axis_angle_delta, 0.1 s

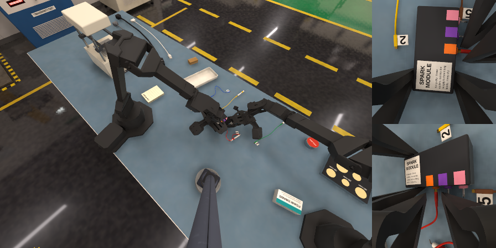R 272 50 23, -37 48 -80, 76 -34 -55, 20. L 255 103 16, 28 -6 -96, -40 -92 -6, 44. Camera -106 35 649, 40 26 -88, 54 -84 0

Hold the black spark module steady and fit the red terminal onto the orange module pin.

right position: 0.3 -1.3 1.5; rotation: -0.02 -0.59 0.81 2.0; gripper: 3.9
left position: 0.0 0.0 0.0; rotation: 0.15 -0.32 0.94 0.3; gripper: 3.9
